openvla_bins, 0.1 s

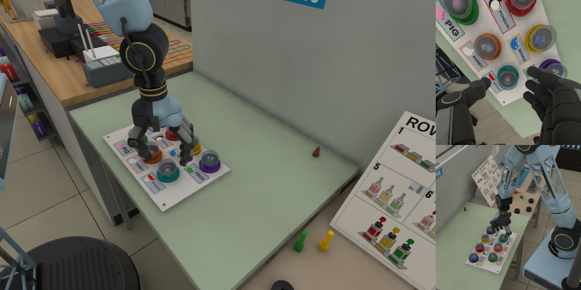R -140 21 687, 1 76 65, 99 -8 9, 72, tips 0 -49 176, 30 46 178, 0 47 179, -30 46 178. Base. Camera 548, 2 -76 -65

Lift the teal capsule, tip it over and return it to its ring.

128 134 133 128 128 128 102 128 131 128 128 125 128 128 126 128 128 126 128 128 128 128
